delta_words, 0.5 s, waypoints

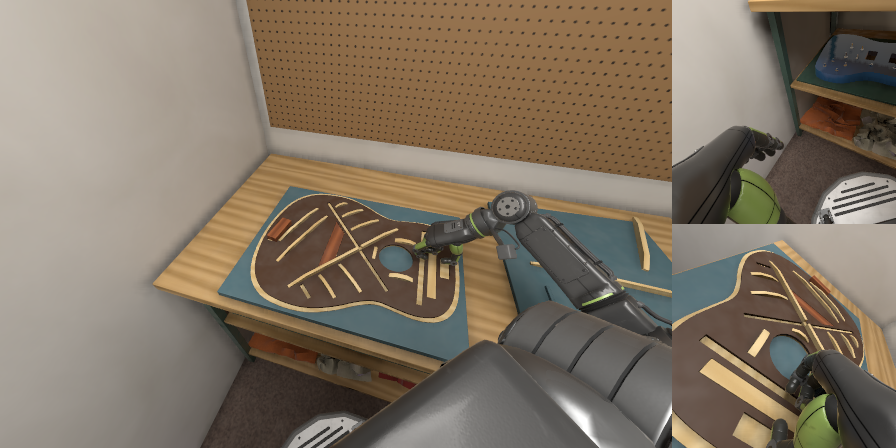R 250 532 384, 0 100 -2, -96 0 28, 18, tips 17 24 106, 17 70 108, 6 43 74, -10 40 66, -21 40 58. L -254 660 -76, 37 92 11, 59 -14 -80, 96, tips 15 12 123, 21 -106 124, 4 -106 125, -13 -107 122, -28 -104 102. Base. Head -29 46. Camera 1433, 0 72 70, 100 0 0

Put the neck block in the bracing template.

R up 12 tipaway 0 open 1t500500500i500500500m500500499r500500499l500499501 L right 0t500500500 B500500500 E501500
